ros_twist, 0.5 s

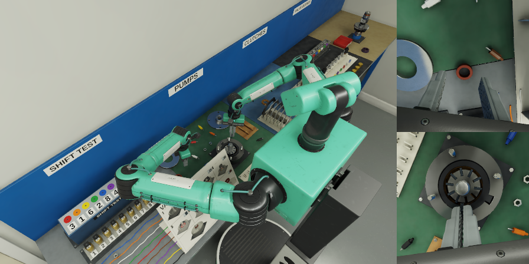R 482 -171 151, -15 18 -97, 78 63 -1, 3. L 546 133 140, 0 0 -100, -94 34 0, 45. Base. Camera -68 572 1273, 47 -42 -77, -69 -73 -2

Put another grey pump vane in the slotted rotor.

right_twist: {linear: {x: 0.006, y: -0.001, z: -0.116}, angular: {x: 0.01, y: 0.00, z: -0.03}}
right_gripper: {position: 0.000}
left_twist: {linear: {x: 0.000, y: 0.000, z: 0.000}, angular: {x: 0.00, y: 0.00, z: 0.00}}
left_gripper: {position: 0.045}
cmd_vel: {linear: {x: 0.000, y: 0.000}, angular: {z: 0.000}}
